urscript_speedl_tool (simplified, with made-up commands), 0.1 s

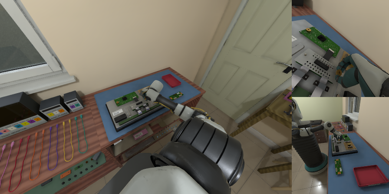R 3 607 565, 0 100 0, -51 0 86, 14, tips 16 33 124, 24 63 125, 6 62 125, -9 40 59, -21 39 53. Base. Head -46 46. Camera 713, 0 72 69, 100 0 0

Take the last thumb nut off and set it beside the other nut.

speedl(in_tool([0.084, 0.048, -0.049, 0.00, 0.00, 0.00]), a=5)
rq_move(255)
set_thumb([0.000, 0.000, 0.000])
set_index([0.000, 0.000, 0.000])
set_middle([0.000, 0.000, 0.000])
set_ring([0.000, 0.000, 0.000])
set_little([0.000, 0.000, 0.000])
set_base([0.000, 0.000, 0.00])
set_head([0.00, 0.00])
